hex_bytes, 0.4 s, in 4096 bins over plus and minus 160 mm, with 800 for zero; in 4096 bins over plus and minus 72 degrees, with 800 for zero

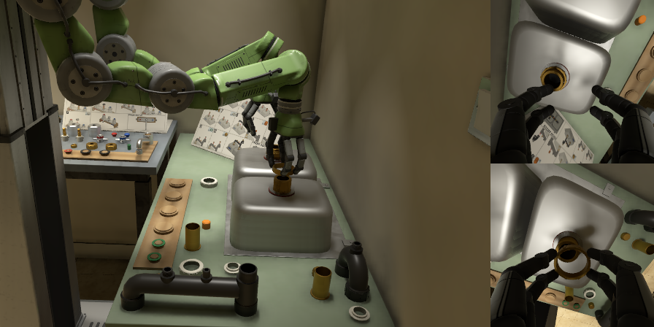R 124 433 1035, 0 100 -1, 43 -1 -90, 44, tips 19 -30 146, 18 30 146, -18 30 146, -18 -30 146. L 77 418 1288, 0 100 0, -95 0 -30, 57, tips 19 37 146, 18 -36 146, -18 -37 146, -18 37 146. Base. Camera 637, 2 38 92, 100 -5 0

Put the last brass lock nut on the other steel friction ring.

83D7A68B0802805772C448008008008008008008008008008008008008018008008008008008B9800800800800800800800800800800800800800800800
